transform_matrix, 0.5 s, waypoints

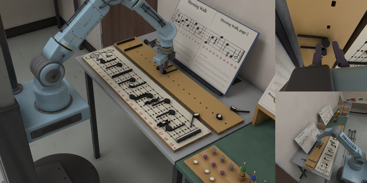R 603 -84 28, 0 -1 -100, -95 -33 1, 28. Base. Camera -312 -1283 1038, 42 67 -61, 84 -54 -1
matrix: 0.325 -0.946 -0.005 0.603 -0.946 -0.325 -0.006 -0.084 0.004 0.006 -1.000 0.028; gripper: 0.028
base: 0.000 0.000 0.000

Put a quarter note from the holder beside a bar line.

matrix: 0.326 -0.946 0.000 0.600 -0.946 -0.326 0.001 -0.085 -0.001 0.000 -1.000 0.014; gripper: 0.017
